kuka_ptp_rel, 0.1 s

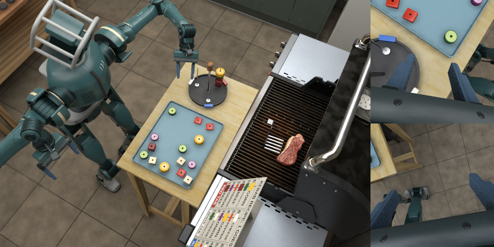R joints 156 82 -105 121 -66 114 -137, 303 -361 285, 29 -1 -96, 0 -100 1, 110. L joints 93 88 -77 119 -65 74 -30, 394 298 156, 27 -50 -82, -88 -48 0, 54. Torso joints 413. Base. Camera 943 -515 1453, -27 40 -87, 83 56 0

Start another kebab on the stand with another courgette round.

L: PTP_REL {A1 -1.31, A2 -1.82, A3 -0.86, A4 2.68, A5 -4.70, A6 -3.18, A7 6.58}
